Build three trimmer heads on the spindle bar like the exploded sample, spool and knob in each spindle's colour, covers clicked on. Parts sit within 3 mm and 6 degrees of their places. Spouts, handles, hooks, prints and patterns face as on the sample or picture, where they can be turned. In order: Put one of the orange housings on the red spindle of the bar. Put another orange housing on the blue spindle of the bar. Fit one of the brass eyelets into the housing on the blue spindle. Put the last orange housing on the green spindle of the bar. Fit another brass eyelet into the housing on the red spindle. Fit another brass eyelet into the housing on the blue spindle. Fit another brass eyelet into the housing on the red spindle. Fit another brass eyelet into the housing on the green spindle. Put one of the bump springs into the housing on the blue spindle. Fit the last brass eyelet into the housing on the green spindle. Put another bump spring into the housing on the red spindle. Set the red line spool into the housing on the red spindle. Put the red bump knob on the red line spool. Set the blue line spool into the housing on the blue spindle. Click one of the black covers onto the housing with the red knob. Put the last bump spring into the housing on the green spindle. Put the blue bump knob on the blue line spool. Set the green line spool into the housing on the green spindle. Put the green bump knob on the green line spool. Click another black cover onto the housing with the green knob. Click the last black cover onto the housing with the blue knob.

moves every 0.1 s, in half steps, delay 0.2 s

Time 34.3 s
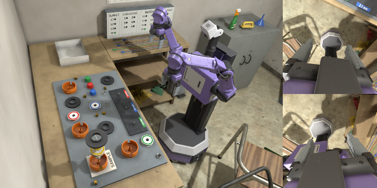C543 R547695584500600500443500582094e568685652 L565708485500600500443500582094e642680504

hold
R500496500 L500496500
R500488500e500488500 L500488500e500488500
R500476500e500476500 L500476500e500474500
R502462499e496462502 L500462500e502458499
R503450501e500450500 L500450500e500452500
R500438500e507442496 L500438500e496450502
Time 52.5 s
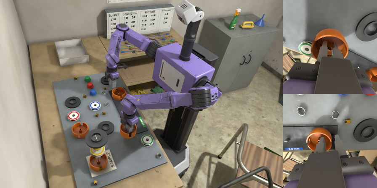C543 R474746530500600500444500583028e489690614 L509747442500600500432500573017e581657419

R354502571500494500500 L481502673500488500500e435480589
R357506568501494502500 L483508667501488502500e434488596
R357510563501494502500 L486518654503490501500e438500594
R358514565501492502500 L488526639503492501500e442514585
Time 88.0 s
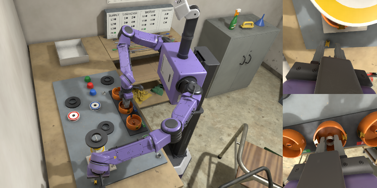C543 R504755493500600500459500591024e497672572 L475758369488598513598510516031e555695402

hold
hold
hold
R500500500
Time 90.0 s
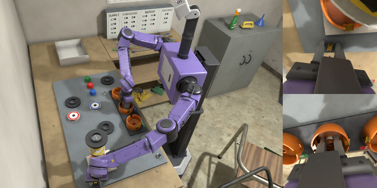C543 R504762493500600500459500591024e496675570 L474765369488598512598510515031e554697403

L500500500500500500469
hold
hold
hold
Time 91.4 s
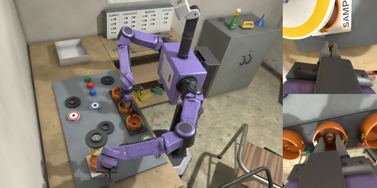C543 R504754493500600500459500591032e497672572 L491753379489599513599511505011e578692393

R403482585e493504591 L582466628501552493500
R385496602e492520602 L562474637501556493500
R376510611e494532601 L543484641501562493500
R374522611e499536590 L530490641499564494500
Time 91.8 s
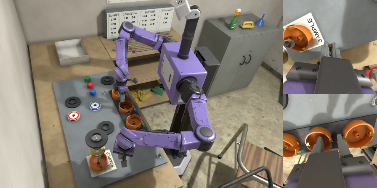C543 R490749505500600499459501591041e496671586 L507746401495599515597508477011e593693392

R385538602e500540571 L519494642499564494500
R401550589e499542553 L516498644499564494500
R431552561e499534530 L512502646497562495500
R462548535e497526511 L513506648498560496500
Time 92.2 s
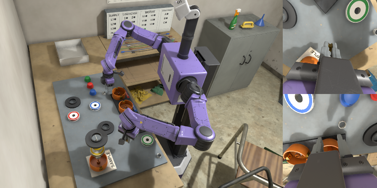C543 R469755524500600500459501591041e496678601 L511745426504599513582504442011e588692392

R486532512e496520502 L512508651498556496500
Re498510501 L512510651498550496500
L509516646499544498500
L506522636499536498500
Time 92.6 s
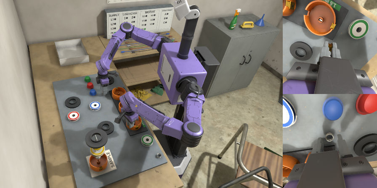C543 R464761528500600500459500591041e495682602 L514746455511599508554500416011e573688394

L501526602500524500500
L500526566500514500500
L499518530
hold
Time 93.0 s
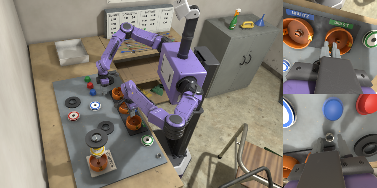C543 R464761528500600500459500591041e495682602 L514750471512599505542499409011e557687401

hold
L500502500
hold
hold
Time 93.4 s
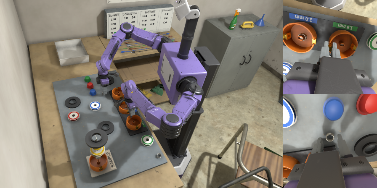C543 R464761528500600500459500591041e495682602 L514751472512599505541500409011e556687402

R500504500 L500504500
R500510500 L500508500
R500514500 L500512500
R500514500 L500512500
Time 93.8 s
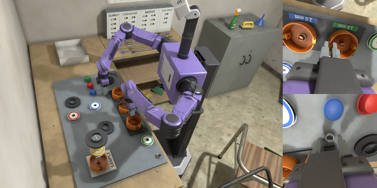C543 R464762528500600500459500591041e495682602 L514752472512599505541500409011e556687402

R500512500 L500512500
R500512500 L500512500
R502512499 L500514500
R502512499 L500514500
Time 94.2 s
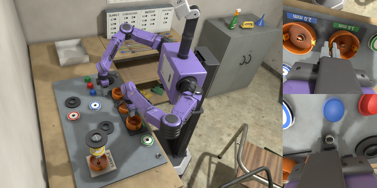C543 R464764528500600500459500591041e495683602 L514754472512599505541500409011e556688402

R501510502 L500512500
R501506502500500500460 L500512500e503512496
R501502502500500500460 L500512500
R500498500500500500467 L502512499
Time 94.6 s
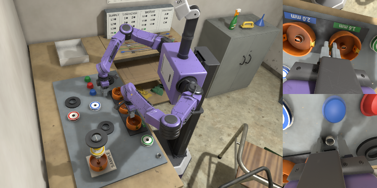C543 R464766528500600500459500591024e495684602 L514757472512599505541500409011e555690402

L500512500
L500512500
R500500500 L500510500
hold
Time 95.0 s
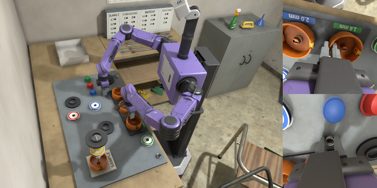C543 R464766528500600500459500591024e495684602 L514759472513599505541500409011e555691402

hold
hold
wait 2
R500482500 L501500502500502500510
R504462498 L501496502500502500509
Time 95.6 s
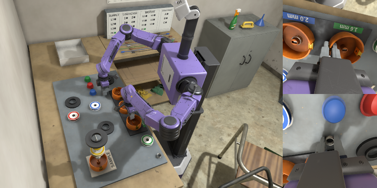C543 R464766528500600500459500591024e495684602 L514760472512599505541500409011e555691402

R516424484e506462499 L501480502
R534400466e508450489 L500462500
R561394437e507440467 L498450496
R584410417e506440444 L492448490
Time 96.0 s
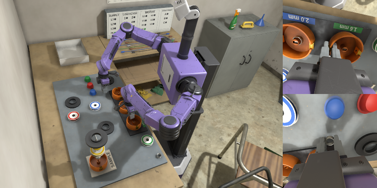C543 R466755526500600500459500591024e496679602 L514757472512599505540500409013e555690402

R596438404502500499500e504450429 L467460473
R594464405e504464425 L436478451
R573484425e503478439 L410494431
R550494450e502490458 L398504424
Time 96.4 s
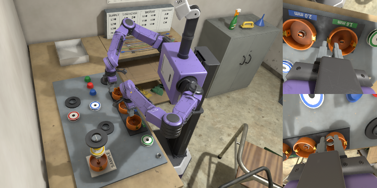C543 R482742510500600501459499591024e497669590 L509749468512599505541500409020e556687402

R523498476e501496481 L414508435
L438508454
R502498499 L469506476
hold
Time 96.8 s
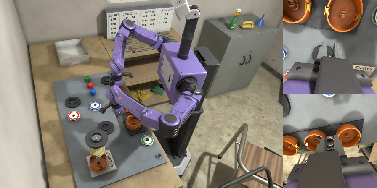C543 R488741504500600500459500591024e497668585 L494750457513599506541500409020e553688403

hold
hold
hold
B500500499
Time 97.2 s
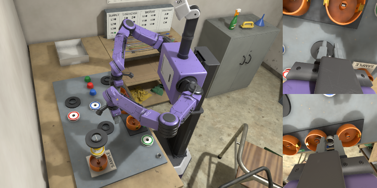C543 R488741504500600500459500591024e497668585 L492751455513599505540500409020e553688403

B500500490
B500500474
R499500503 L499500503 B500500455
B500500441
L497500506 B500500434
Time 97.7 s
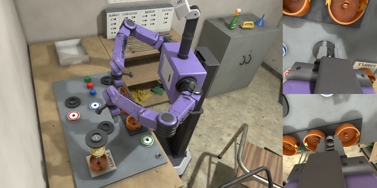C543 R487741508500600501463499593024e501668591 L489751460513599505536500407020e545689406

R500500504 B500500434
B500500441
B500500454
B500500471
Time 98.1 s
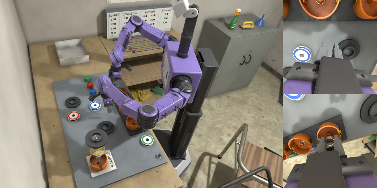C543 R485741529500600500481500598024e514668608 L478751482513599502519500402020e523688418

R500500496 L501498497
L502500495
hold
R501500497
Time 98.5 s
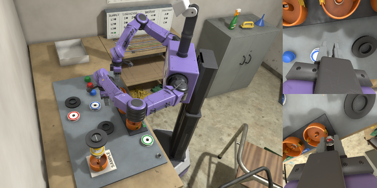C543 R485741537500600500488500599024e518668612 L475751490514599501511499401020e517688422

hold
hold
hold
hold
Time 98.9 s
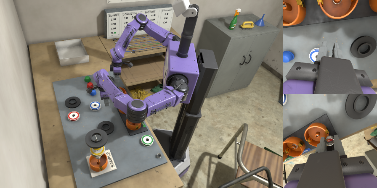C543 R486741536500600500488500599024e518668611 L475751489513599501512500401020e518688421

R505504488 L491488496500498500500
R511508474 L477478492499496503500
R520520450 L440474478500492504500
R527532433e482514446 L403482465499486507540
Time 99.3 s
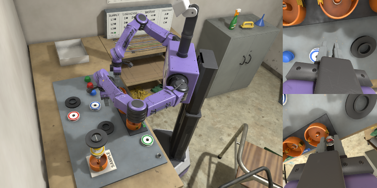C543 R486742535500600500488500599024e518668610 L475750489513599501512500401020e518688422

R524550436 L371494452499480510540
R516562455 L355506448498478513540e467514543
R506558478 L349520446496478514536e460522556
R505544493 L352530447496478514500e455530568
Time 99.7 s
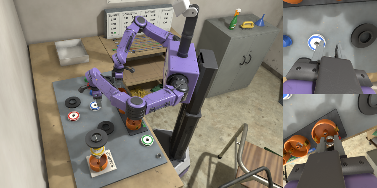C543 R490749524500600501488499599024e515671601 L454747481508600502523500403060e514687427

R502522499 L367542453497480511500
L389552456497482511500
R500502500 L427554472
L459548484
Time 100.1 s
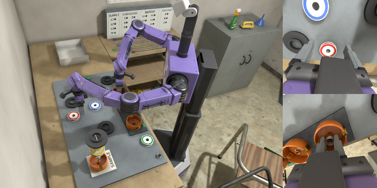C543 R491755523500600500488500599024e514674599 L432752474503600501533500406086e506693440

R503500501 L485530494
hold
hold
hold
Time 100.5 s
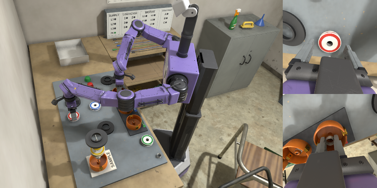C543 R491755523500600500488500599024e514674599 L425760471501600500536500407086e504696445

hold
R500502500 L498502501498498501500
R498506501 L500508500
R500510500 L500510500
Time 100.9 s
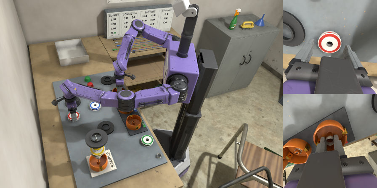C543 R491755523500600500488500599024e514674600 L425760471500600500537500407086e504696444

R500512500 L500512500
R500514500 L500510500
R500514500 L501508502
R500512500 L501506502
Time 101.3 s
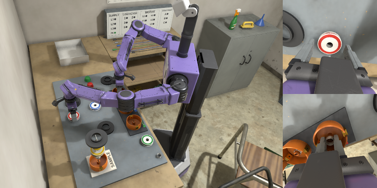C543 R491757523500600500488500599024e513675599 L425762471500600500537500407086e504697445

R500512500
R500512500
R500512500
R500512500 L500500500500500500460
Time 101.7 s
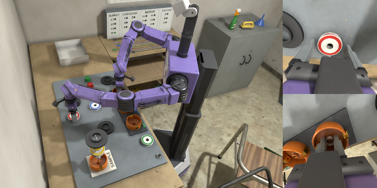C543 R491760523500600500488500599024e513676599 L425763471500600500537500407086e504697445

R501512502 L500500500500500500460
R501510502 L500500500500500500460
L500500500500500500490
L500500500500500500490
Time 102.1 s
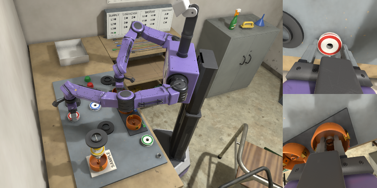C543 R491762523500600500488500599024e513677598 L425763471500600500537500407067e504697445

L500500500500500500490
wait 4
R500500500500500500510
R500500500500500500509
hold
hold
